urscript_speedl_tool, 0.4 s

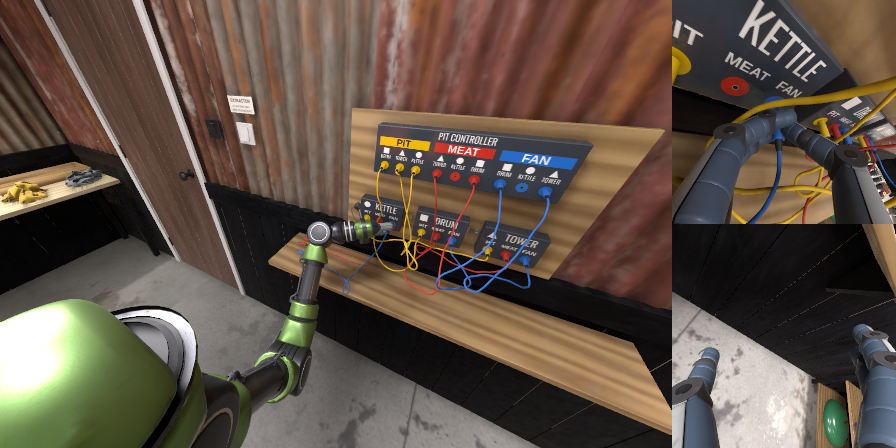R 379 778 110, 61 47 64, 67 -74 -9, 126, tips 0 -75 146, 12 74 147, -12 74 147. L 175 431 606, 80 31 51, 58 -61 -54, 0, tips 0 5 142, 12 3 142, -12 -14 148. Base. Head 27 34. Camera 1515, 0 57 82, 100 0 0

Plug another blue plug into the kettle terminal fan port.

speedl(in_tool([0.000, 0.000, 0.000, 0.00, 0.00, 0.00]), a=5) # right
rq_move(0) # right
set_thumb([0.000, 0.000, 0.000]) # right
set_index([0.000, 0.000, 0.000]) # right
set_middle([0.000, 0.000, 0.000]) # right
speedl(in_tool([0.007, 0.005, 0.008, 0.04, -0.13, -0.06]), a=5) # left
rq_move(255) # left
set_thumb([0.000, 0.000, 0.000]) # left
set_index([0.000, 0.000, 0.000]) # left
set_middle([0.000, 0.000, 0.000]) # left
set_base([0.000, 0.000, 0.000])
set_head([0.00, 0.00])
